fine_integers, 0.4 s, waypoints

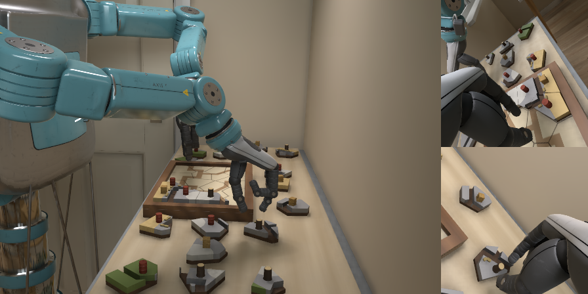R 570 -80 75, 0 0 -100, 93 38 0, 11, tips 15 28 124, 15 65 125, 7 44 74. L 384 99 112, 0 0 -100, -45 89 0, 12, tips 14 -28 125, 15 -65 125, 6 -44 74. Base. Camera 691 -848 377, -23 94 -24, 97 24 2
57006,-8014,7469,-17492,-26043,-20,1118,1527,2815,12444,1503,6502,12498,668,4364,7444,38428,9857,11237,-7318,30549,0,1174,1444,-2795,12485,1497,-6545,12506,623,-4392,7392,0,0,0

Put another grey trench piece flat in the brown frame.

58128,-7517,7133,-20660,-23630,-4,1152,1535,2800,12447,1487,6518,12496,664,4361,7451,38391,9902,11235,-7350,30689,-15,1235,1456,-2770,12489,1482,-6541,12501,616,-4399,7411,4,-24,4
